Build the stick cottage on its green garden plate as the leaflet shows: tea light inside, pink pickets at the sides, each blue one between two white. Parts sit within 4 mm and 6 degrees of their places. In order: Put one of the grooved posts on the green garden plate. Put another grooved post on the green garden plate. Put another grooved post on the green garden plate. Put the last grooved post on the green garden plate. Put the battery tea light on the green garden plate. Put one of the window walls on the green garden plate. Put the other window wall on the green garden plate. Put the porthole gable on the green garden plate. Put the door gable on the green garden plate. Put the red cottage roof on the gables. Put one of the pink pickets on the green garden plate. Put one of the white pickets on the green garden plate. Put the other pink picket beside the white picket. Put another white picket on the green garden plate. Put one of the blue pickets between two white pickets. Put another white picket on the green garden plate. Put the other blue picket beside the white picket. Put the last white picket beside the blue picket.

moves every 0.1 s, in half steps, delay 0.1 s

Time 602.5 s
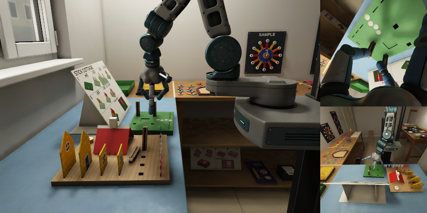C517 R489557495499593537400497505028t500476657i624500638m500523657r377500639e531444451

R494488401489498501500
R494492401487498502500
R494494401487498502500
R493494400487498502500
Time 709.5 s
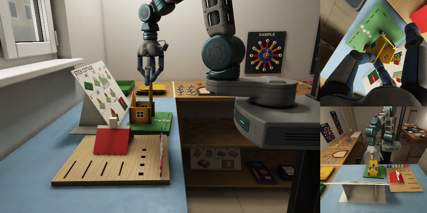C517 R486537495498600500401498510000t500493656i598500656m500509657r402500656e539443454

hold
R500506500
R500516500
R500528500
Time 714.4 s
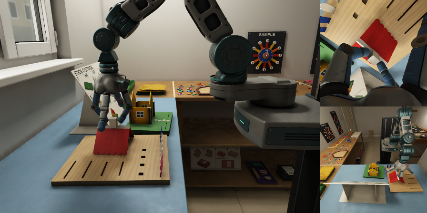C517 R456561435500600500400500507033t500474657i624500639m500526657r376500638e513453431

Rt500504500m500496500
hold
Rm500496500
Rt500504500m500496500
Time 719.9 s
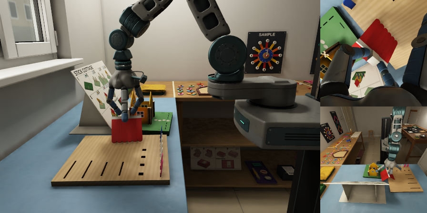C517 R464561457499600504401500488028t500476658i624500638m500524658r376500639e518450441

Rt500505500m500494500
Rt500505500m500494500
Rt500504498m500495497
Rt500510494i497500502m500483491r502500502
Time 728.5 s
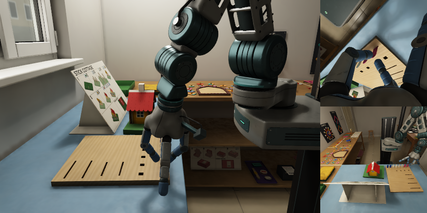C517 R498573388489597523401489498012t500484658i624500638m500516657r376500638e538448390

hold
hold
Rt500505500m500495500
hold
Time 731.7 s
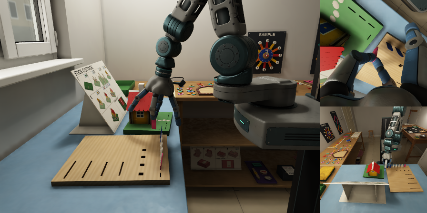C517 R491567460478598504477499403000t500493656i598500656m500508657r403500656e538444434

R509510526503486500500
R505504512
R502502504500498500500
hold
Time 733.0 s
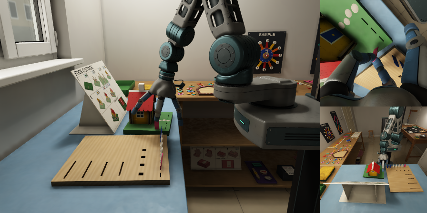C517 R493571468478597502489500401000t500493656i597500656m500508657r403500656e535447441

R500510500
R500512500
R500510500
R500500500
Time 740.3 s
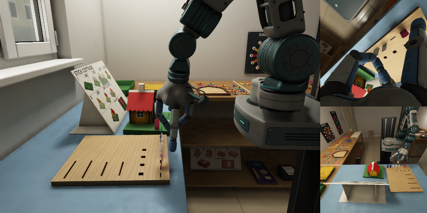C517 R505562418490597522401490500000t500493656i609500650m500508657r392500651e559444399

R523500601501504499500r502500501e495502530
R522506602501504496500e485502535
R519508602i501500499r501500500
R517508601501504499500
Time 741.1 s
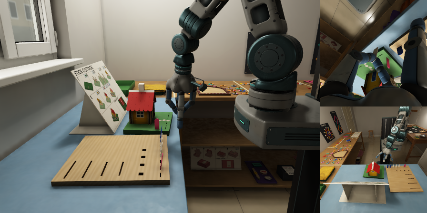C517 R515563461495597523400494505000t500493656i608500651m500508657r399500654e552446416

R489506603500504497500
R485506602
R481506600501502499500
R478508601503504497500
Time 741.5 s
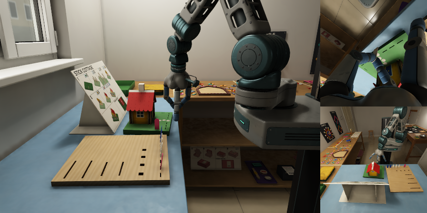C517 R514564484498598522400497507000t500493656i608500651m500508657r402500656e543449431

R476510599503504497500
R477514595501504499500
R481516585
R485516559501502499500
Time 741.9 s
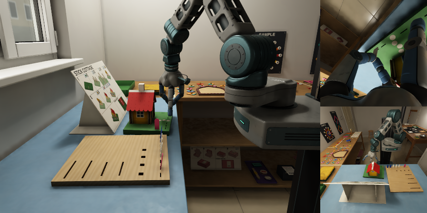C517 R509567508501597522401499510000t500493656i608500651m500508657r403500656e535455447

R491512535
R495506514
hold
hold
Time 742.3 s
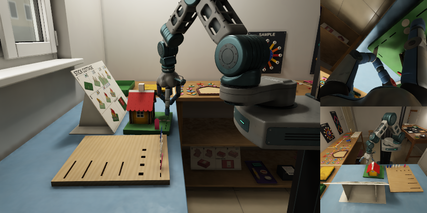C517 R507569517503597523401500511000t500493656i608500651m500508657r403500656e531459454

hold
hold
R501504499
R500508497
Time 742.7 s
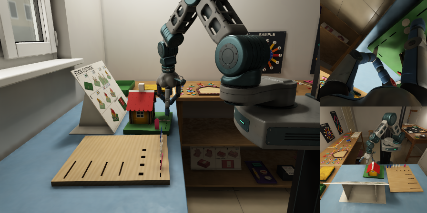C517 R507569517502597523401500511000t500493656i608500651m500508657r403500656e531459454

R500510497
R500510500
R500512500
R500512500
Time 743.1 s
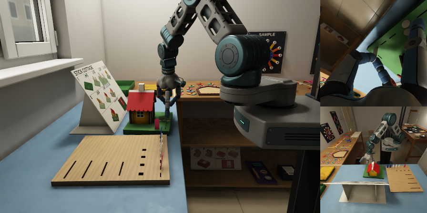C517 R507571516502597523401500511000t500493656i608500651m500508657r403500656e531460455

R500512500
R500510500
R500510500
hold
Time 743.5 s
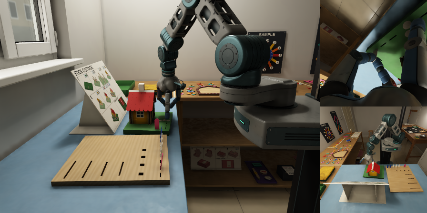C517 R507574516502597523401500511000t500493656i608500651m500508657r403500656e530461456

R500500500
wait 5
Rt500509495m500484490
Rt500504498m500494496
Rt500499500m500501500
Rt500497500m500503500
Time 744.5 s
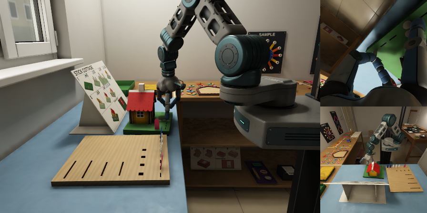C517 R507574516502597523401500511000t500493657i608500651m500508657r403500656e530461456

Rt500496500m500503500
hold
Rt500498500i502500499m500502500r497500498
Rt500498500i507500495m500502500r486500492
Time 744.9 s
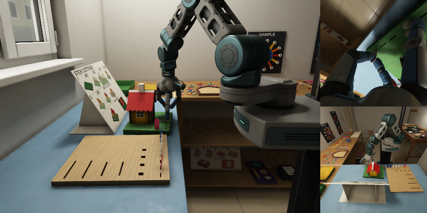C517 R507574516502597523401500511003t500489657i608500651m500511657r403500656e530461456

R500498500i510500492r482500490
R500486503t500498501i510500492m500502501r485500491
R501472501i509500492r486500490
R502458486
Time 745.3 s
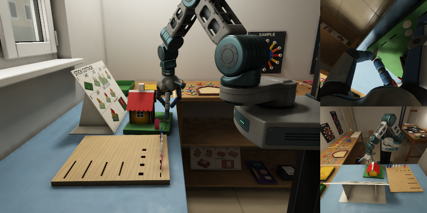C517 R507573517502597523401500511007t500487657i617500644m500513657r387500647e530460455

R504448466500498500500t500498500i505500496m500502500r494500494
R508444440499498501500r495500496
R509446420500498503500
R504456405500496503500m500501500
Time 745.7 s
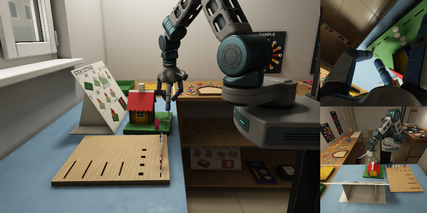C517 R508561507501597523401499510011t500485657i623500639m500515657r378500640e535454446

R498468397
R491482393497498500500r499500499
R485494393499498499500
R484500392500496500500
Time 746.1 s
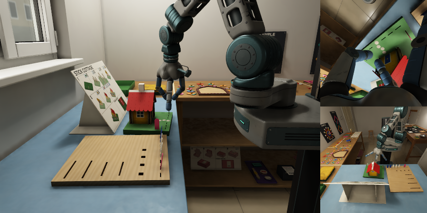C517 R506555485499597523400497508012t500484657i624500639m500516657r376500639e543447429

R484504392
R485508393
R488512393497498500500
R488512393499496501500
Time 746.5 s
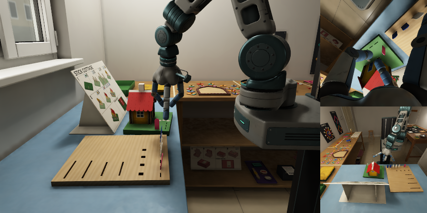C517 R503556462498597524400497506012t500484657i624500639m500516657r376500638e547445416

R491514393499496501500
R492518391499496501500
R492518394e510510458
R492518394499496501500
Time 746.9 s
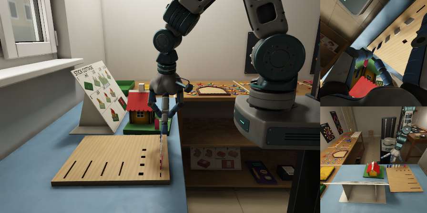C517 R501560439497597523400496504012t500484657i624500639m500516657r376500638e550445407

R494520393
R492524394499496501500
R491524396
R493524400499496501500
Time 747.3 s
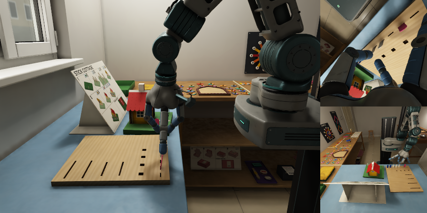C517 R499564416495597523400495501012t500484657i624500639m500516657r376500638e550448398

R494524407
R497520431499498501500
R499512456
R499506480
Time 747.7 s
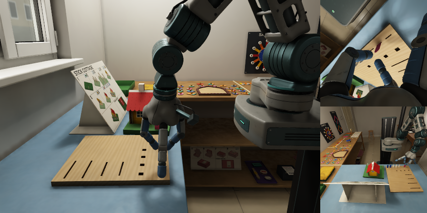C517 R498569399494597523400494500012t500484657i624500639m500516657r376500638e548451389

hold
hold
hold
hold
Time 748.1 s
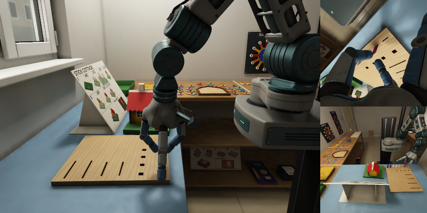C517 R497569397494597523400494500012t500484657i624500639m500516657r376500638e548452388

hold
R503508500499498507500
R506518500499496513500
R506526500
R501528501
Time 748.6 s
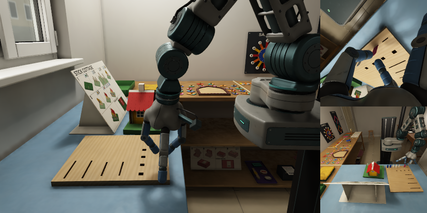C517 R498571397489597522401489498012t500484657i624500639m500516657r376500638e549452388

R499518501
R500506500
hold
Rt500505500m500495500
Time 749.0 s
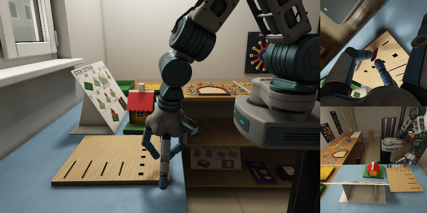C517 R498575397488597522401488498012t500484657i624500639m500516657r376500638e546453387

hold
Rt500505500m500495500
R500500500t500505500m500495500
Rt500505500m500495500
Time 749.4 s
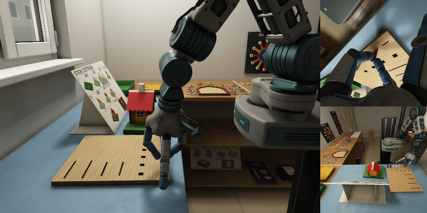C517 R498575397488597522401488498004t500489657i624500639m500512658r376500638e546453387

Rt500503500m500497500
Rt500505497i499500501m500492495r501500501
Rt500509493i496500504m500484489r504500504
R500498500t500513491i493500506m500479486r507500506
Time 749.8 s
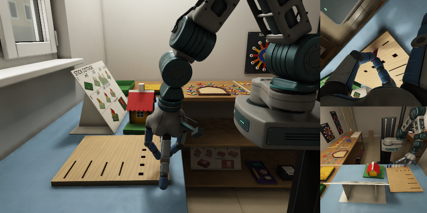C517 R498575397488597522401488498000t500492657i623500639m500509658r376500639e546453387

R499486499t500512492i493500506r507500506e516498500
R501470501i493500506m500481488r507500506
R510450519500492500500i493500505r507500505
R517440544500484500500i494500505r507500505
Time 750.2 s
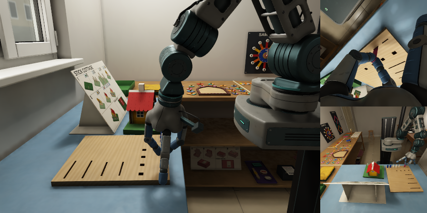C517 R498572397488597522401488498000t500493656i616500645m500508657r383500645e549452388

R526446571500478497500i495500504r506500504
R529456587501472496500i494500504r507500505
R527466599501468496500i497500502r506500504
R522472602500466497500
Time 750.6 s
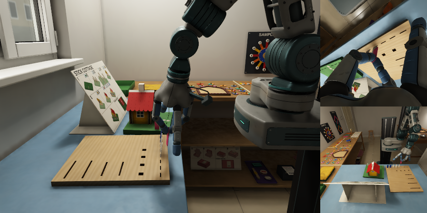C517 R504560413486597520403490479000t500493656i609500651m500508657r392500651e561445395

R518476604503466497500i499500500r500500499
R516478605503466497500r500500499
R516480605503466497500i498500501r501500500
R513482605503466497500i495500503r506500503
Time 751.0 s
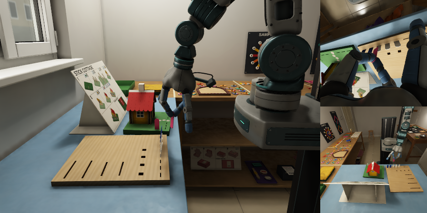C517 R507555432483597516410491458000t500493656i607500651m500508657r394500652e567442402

R509484607503466497500i494500503r508500504e481502531
R506484607503466497500
R505482606504466498500
R498482608504466498500i496500502
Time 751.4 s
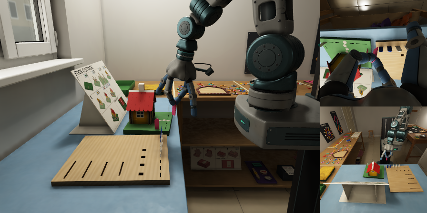C517 R510551458481597512425494434000t500493656i601500654m500508657r402500655e563442408

R498486608504466498500
R495488608504468501500
R488500607503468500500
R482516604504466498500
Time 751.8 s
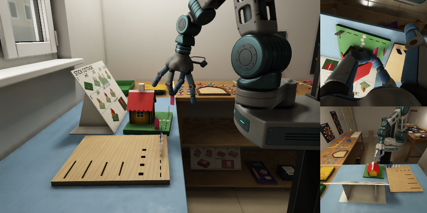C517 R510548478479597510441496419000t500493656i598500656m500508657r402500656e555444421

R476532599504466498500
R470542594503468500500
R467552588501468499500e459548597
R467556586503468500500e464554591
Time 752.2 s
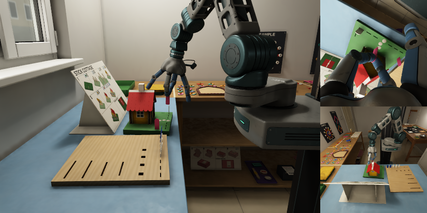C517 R504555502478597505466498406000t500493656i598500656m500508657r402500656e545450442

R474556578504472501500
R480554571504476501500
R488542553503482500500
R493526532503488500500
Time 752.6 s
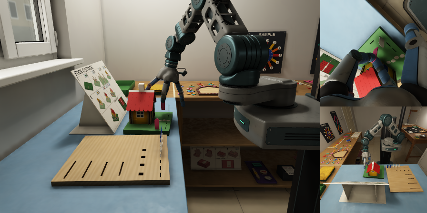C517 R500567518478598502486499401000t500493656i598500656m500508657r402500656e539461461

R497512513
hold
hold
hold
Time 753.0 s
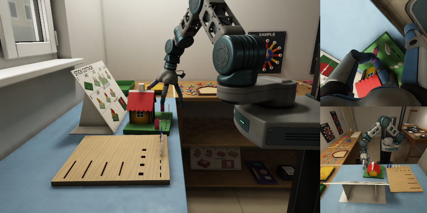C517 R499570521478598502489500401000t500493656i598500656m500508657r402500656e537464466

hold
hold
R500502500
R501506501497500500500
R501510501
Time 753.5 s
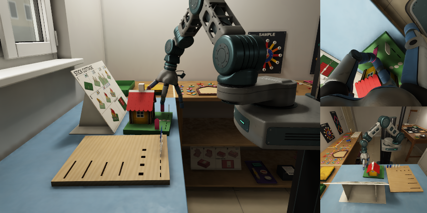C517 R499570521478597502489500401000t500493656i598500656m500508657r402500656e537464466

R500510503
R500510500
R500512500
R500512500
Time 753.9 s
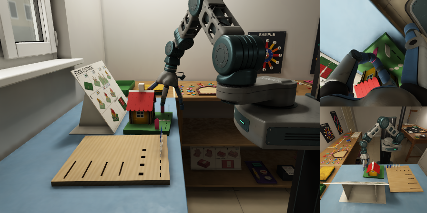C517 R499572521478597501489499401000t500493656i598500656m500508657r402500656e537466468

R500512500
R500512500
R500508500
R500500500
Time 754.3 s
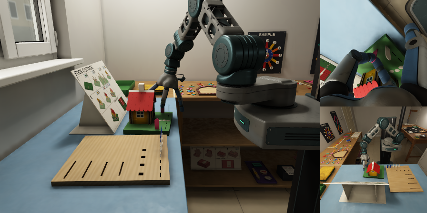C517 R499574521478597501489499401000t500493656i598500656m500508656r402500656e536467469

hold
Rt500511494m500480487
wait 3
Rt500509495m500484490
Rt500504498m500494496
Rt500499500m500501500
Rt500497500m500503500
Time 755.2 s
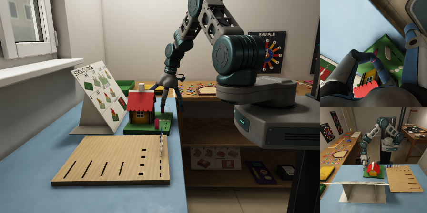C517 R499574521478597501489499401000t500492656i598500656m500508657r402500656e537467469

Rt500496500m500503500
hold
Ri503500498m500502500r497500498
Rt500498500i515500492m500502500r486500492
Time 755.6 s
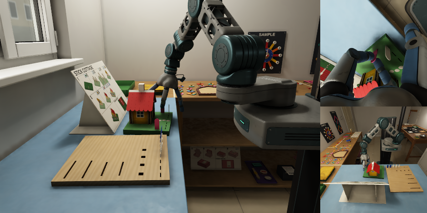C517 R499574521478597501489499401003t500489656i598500656m500511657r402500656e536467469

R500498500t500498501i515500491m500502501r482500489
R500486500i515500491r484500490
R500472500i510500493r489500492
R504458490500506500500m500501500r492500494
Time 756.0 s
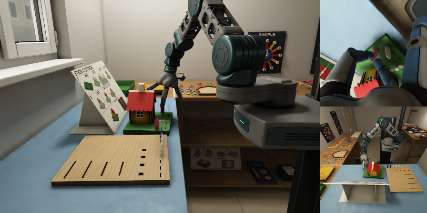C517 R499572521478597501489499401008t500486657i613500647m500513657r385500646e537466468

R510446474500512500500t500498500i506500495m500502500r493500495
R520444448497522500500i506500495r495500496
R525448429494530500500i505500495m500502500r496500497
R529458419493534502500i504500496
